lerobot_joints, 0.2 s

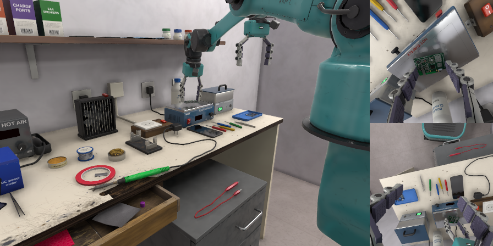R joints -8 28 121 0 90 16, 574 -103 273, 0 0 -100, 14 99 0, 116. L joints -10 77 108 0 80 0, 820 35 113, 17 -3 -98, 18 98 0, 64. Torso joints 203. Camera -146 590 347, 84 -46 -31, -48 -88 1
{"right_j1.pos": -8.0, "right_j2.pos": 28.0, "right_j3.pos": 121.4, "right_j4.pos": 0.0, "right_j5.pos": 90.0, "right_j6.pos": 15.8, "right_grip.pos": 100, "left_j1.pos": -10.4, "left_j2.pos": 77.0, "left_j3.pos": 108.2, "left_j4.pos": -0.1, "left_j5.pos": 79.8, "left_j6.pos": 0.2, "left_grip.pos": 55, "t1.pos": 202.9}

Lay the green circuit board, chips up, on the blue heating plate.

{"right_j1.pos": -8.0, "right_j2.pos": 28.1, "right_j3.pos": 121.4, "right_j4.pos": 0.0, "right_j5.pos": 90.0, "right_j6.pos": 15.8, "right_grip.pos": 100, "left_j1.pos": -10.3, "left_j2.pos": 77.3, "left_j3.pos": 108.4, "left_j4.pos": -0.1, "left_j5.pos": 79.8, "left_j6.pos": 0.2, "left_grip.pos": 53, "t1.pos": 202.9}
